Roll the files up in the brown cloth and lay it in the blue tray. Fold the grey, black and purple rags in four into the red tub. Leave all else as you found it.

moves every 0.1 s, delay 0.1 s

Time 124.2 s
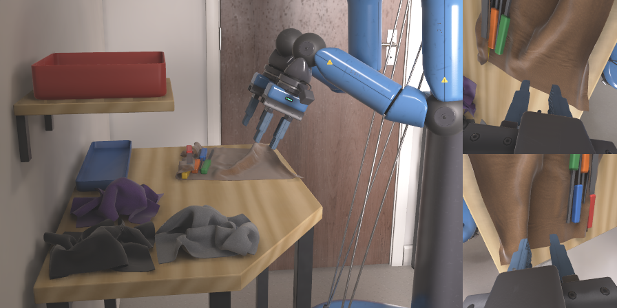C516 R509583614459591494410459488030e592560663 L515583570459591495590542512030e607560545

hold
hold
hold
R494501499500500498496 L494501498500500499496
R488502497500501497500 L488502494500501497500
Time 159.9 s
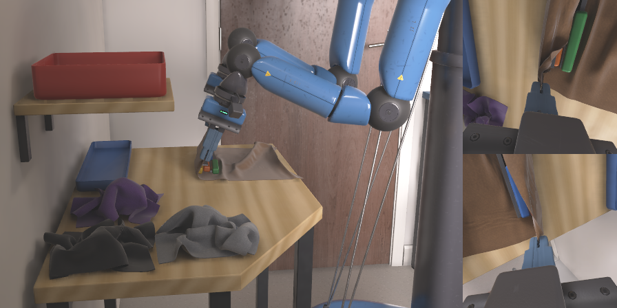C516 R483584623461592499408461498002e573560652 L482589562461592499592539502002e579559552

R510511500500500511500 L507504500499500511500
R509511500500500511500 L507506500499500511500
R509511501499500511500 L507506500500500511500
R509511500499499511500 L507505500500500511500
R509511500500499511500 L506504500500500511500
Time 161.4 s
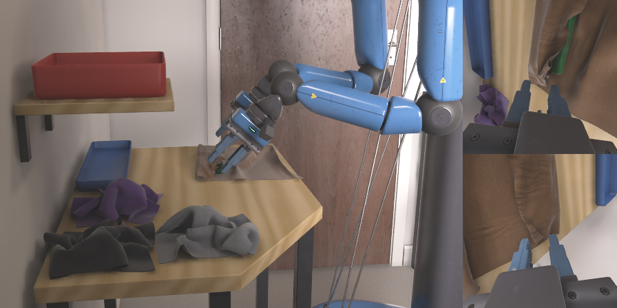C516 R491594624433574498426433498028e599559665 L488593562433574499574567502028e605560548

hold
R501500500 L501499500
R504500500500500498500 L504500501500500499500
R508499501500500496500 L508500501500500496500
R510499501500500495500 L511500501500500494500
R512501501500500494500 L512500502500500494500
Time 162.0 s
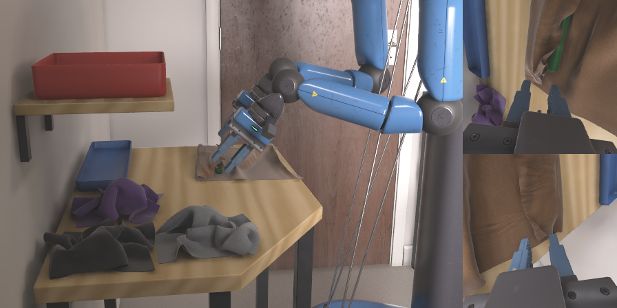C516 R493593624436577498423436498028e599559665 L490593562436577499577564502028e605560547

R513501502500500492500 L513500502500500492500
R513499502500500491500 L513498502500500491500
R511494502500500492500 L511494502500500492500
R510490501500500493500 L509491501500500493500
R508486501500500494500 L508486501500500494500
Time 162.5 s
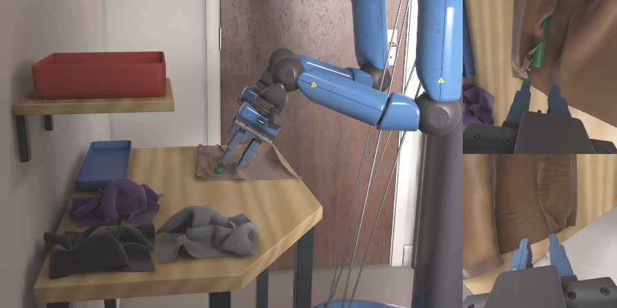C516 R500592625448585498415448498028e599559665 L497591563448585499585552502028e604560548

R507483501501501495500 L507483501500500495500
R506484500501500495500 L505484501500500495500
R504487500500500496500 L504487500500500496500
R502492500 L502492500
R501498500500500499500 L501498500500500499500
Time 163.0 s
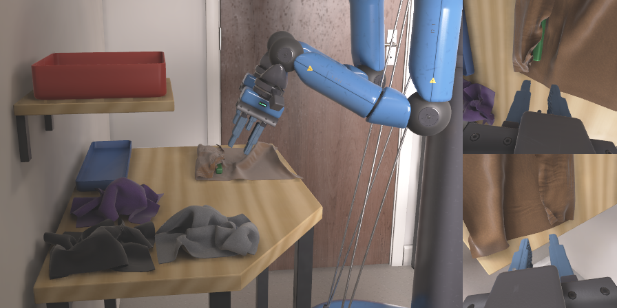C516 R503584625455590499411455498028e595560662 L500584563455590499589545502028e599560549

hold
L500500500
R500500500500500500504 L501500500500500500504
R503500498500499499500 L505501502500499499500
R508501495500499498500 L510501504501499498500
R513502492500498497500 L516502506501498497500
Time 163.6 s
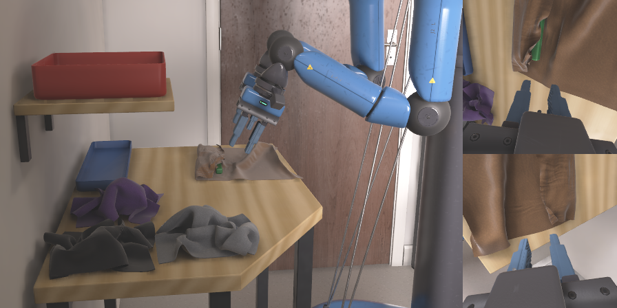C516 R504584625457590499410457497032e594560662 L501584564457590499590543502032e599560549

R516503490501497496500 L521503507500497497500
R517503488501497495500 L523503508500497496500
R518503488500497495500 L523503508500498496500
R517504489500497496500 L522503508500498496500
R517504489500497495500 L523504508501497496500
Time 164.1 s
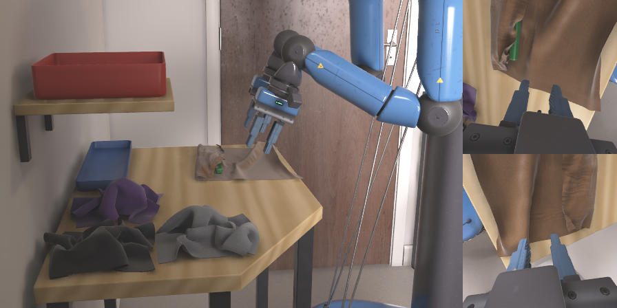C516 R512586619464593497407464492032e594559664 L512585568462593497592538507032e605560546

R517504489500497494500 L523503509501497496500
R517506490500498494500 L522504508500498495500
R513509494501499493500 L520507507501498493500
R509511498501499491500 L518510506501498492500
R506513500501499490500 L513513503501499490500
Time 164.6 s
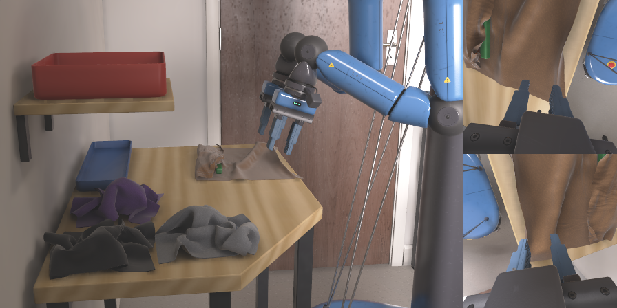C516 R521589614474597497404474488032e593559665 L525588572471596497595529512032e610559543

R504514500501500491500 L507515501502500489500
R502515500501500491500 L503517501502500489500
R501516500501500491500 L502518501501500490500
R500513500501500493500 L501516500501500492500
R500509500501500495494 L500511500501500494493
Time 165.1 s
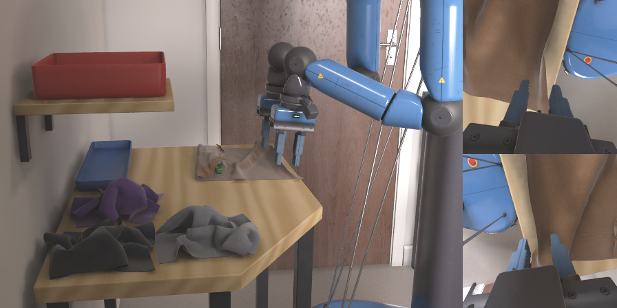C516 R523597614492600499401492487032e590560661 L529597573491600499599509513032e606560546

R500505500500500497500 L499505500
R498501500 L498502500500500499500
R497500500500500500493 L498500500
R497500500 L497499499500500500494
R497500500500500500494 L496500499
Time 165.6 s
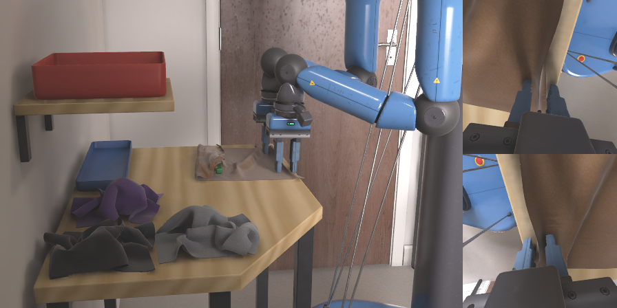C516 R522600614497600499401497487019e588560659 L528600573497600500599503513025e603560547

R497500500 L497500500500500500494
R497500499500500500496 L497500500
R497500499 L497500499500500500496
R497500500500500501497 L497500499
R497499500 L497500500500500500497
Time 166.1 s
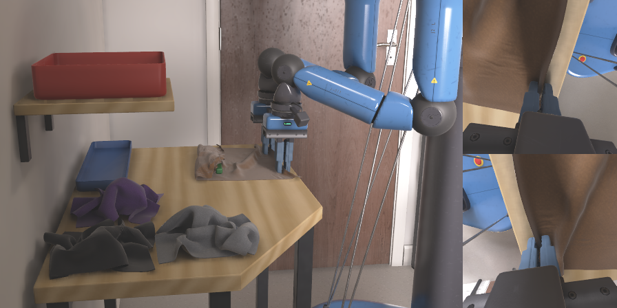C516 R521600614497600499401497487008e586560658 L526600573497600500599503513008e602560547

R498499500500500500497
R499500500 L500500500500500500497
hold
R500500500500500500504
L500500500500500500504
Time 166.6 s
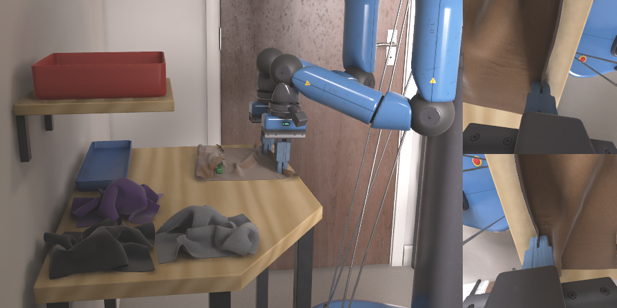C516 R520600614496600499401496487002e586560658 L526600573497600500599503513002e601560548

hold
hold
hold
hold
hold
R500496500500500503500 L499496500500500503500
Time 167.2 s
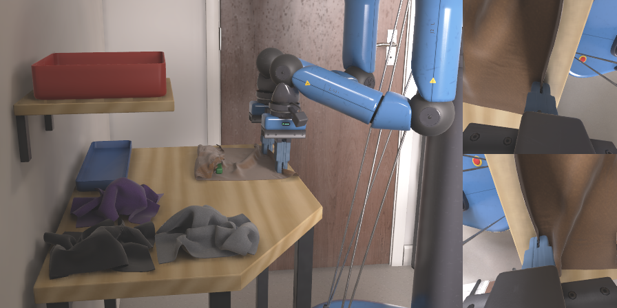C516 R520600614497600499401496487002e586560658 L526600573497600500599503513002e601560548

R499492500499500506500 L498492500499500507500
R498487500498500509500 L497487500499501510500
R497484501499501512500 L495484500498501512500
R497483501499501514500 L495482501498500513500
R496483500498500513500 L494482501499500514500
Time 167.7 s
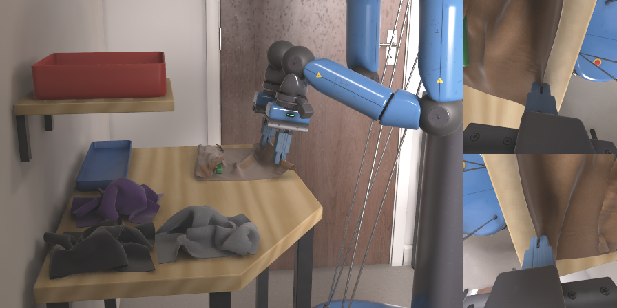C516 R519594614480598498403480488002e590560661 L524594573480598497597520512002e605560546

R493480500498500512500 L491480500499501513500
R490478501499501512500 L488477499498501511500
R488477500499501510500 L486476500499500509500
R487476500499501508500 L484477500499500508500
R485477500499501506500 L482477500499501506500
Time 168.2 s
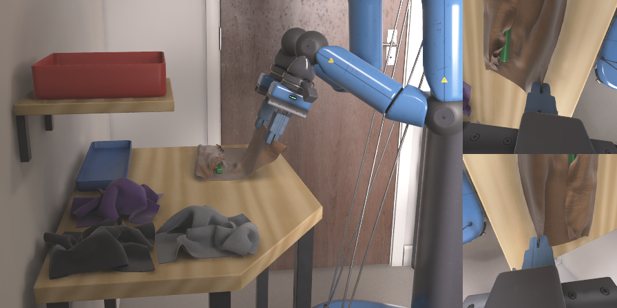C516 R514582614460591495409460490002e594559665 L518582573460591496591541511002e608560544

R483478500500501505500 L482479500499501505500
R481482500 L479483499500501503500
R479486499500501500500 L477487498500501500500
R476489499500501499500 L476489498500501498500
R476490499500501498500 L475490499500501498500
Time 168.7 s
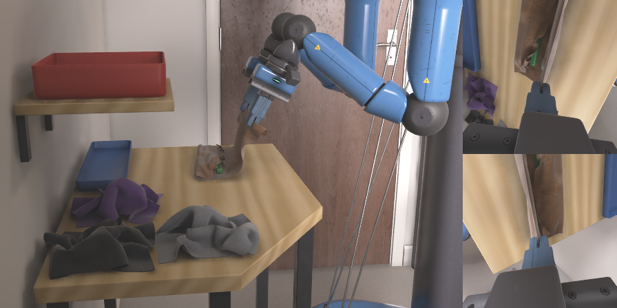C516 R503572614455589496411455492002e586560658 L506572572455589496589545508002e598561549

R476491499500501497500 L475491499500501498500
R476493499501501496500 L475493499500501497500
R476498500501501495500 L475497500500501495500
R476502499500501494500 L475502500501501494500
R476504499500501493500 L476504500501501493500
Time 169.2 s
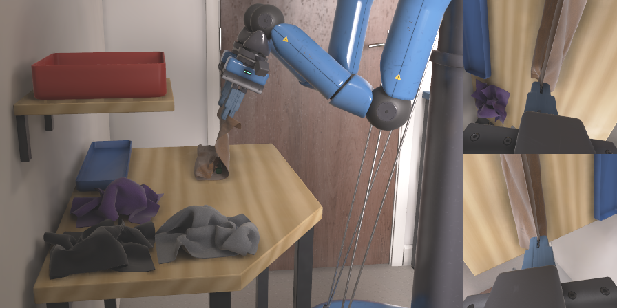C516 R490569613462593497408462493002e571559649 L492569572462592497592539507002e580559554

R476505500501501492500 L476504499500501493500
R477505500501501492500 L476505499500501493500
R477506499500501493500 L476506499501501492500
R479510499500501493500 L478510499501501492500
R481514500500501493500 L479513499500501493500
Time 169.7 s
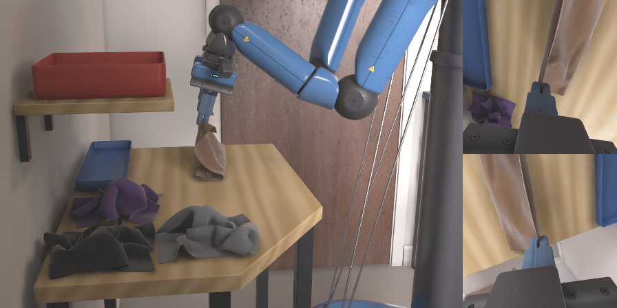C516 R476573613476597499403476495002e555555643 L478572572476597499597524505002e563553557

R482516500500501493500 L481516500500501493500
R482516500501501493500 L482517500500501493500
R482517500501501493500 L481517500500501493500
R482517499500501493500 L481517500501500493500
R484519499500501493500 L483519500501500493500
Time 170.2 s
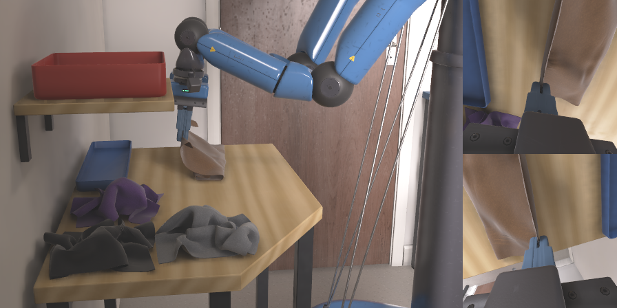C516 R466582613491600500400491496002e543550640 L467582571490600499599510504002e550547558

R485520500500501493500 L485520500500501493500
R487520500500500493500 L486520499500501493500
R487519499500500494500 L487520499500501493500
R490516499500501495500 L490517500500500495500
R493511500500501497500 L493512500500500497500
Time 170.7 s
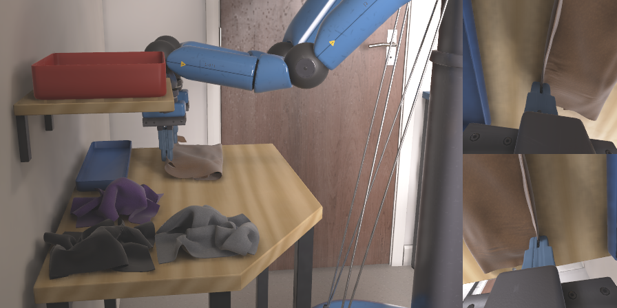C516 R458593612505600500400505497002e532543638 L459593571504600500600496502002e537537559

R497505500500500499500 L497505500500500498500
L500500500
R500499500500500500500
hold
R500499500
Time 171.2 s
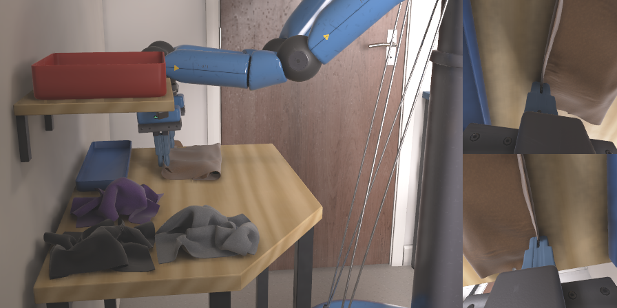C516 R457596612507600500400507498002e529540638 L458595571507600500600493503002e533533559

L499500500
R498500500500500501500 L498500500500500501500
R495500500 L496500500500500502500
R494500500500500502500 L494500500500500502500
R493501500500500503500 L492501500500500502500
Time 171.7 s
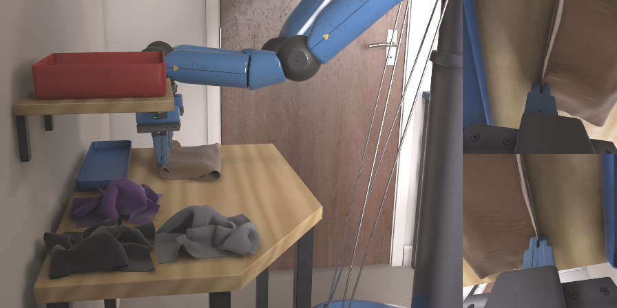C516 R455595612505600500400505498002e528540637 L456596571505600500600495503002e533533559

R493503500 L492503500500500502500
R492504500500500502500 L492504500500500503500
R493504500500500503500 L494504499500500503500
R496504500500500502512 L496504499500500502512
R497503500 L497502500
